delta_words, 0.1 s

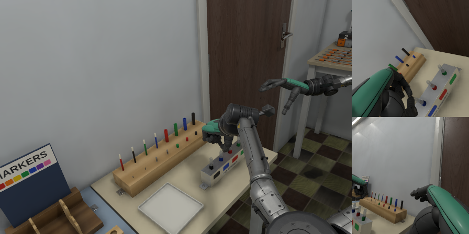R 327 469 855, -78 53 -34, -62 -70 35, 96, tips 15 -12 123, 21 106 124, 4 106 125, -13 107 122, -28 104 102. L 92 508 646, -6 99 8, 37 10 -92, 0, tips 18 -36 106, 19 -53 108, 6 -43 72, -10 -40 64, -21 -40 58. Base. Camera 610, -5 51 86, 100 10 0

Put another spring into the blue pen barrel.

R right 0t500500500i500500500r500500500 L down 4t500499500i500500500m500500500r500500500l500500500 B500500500
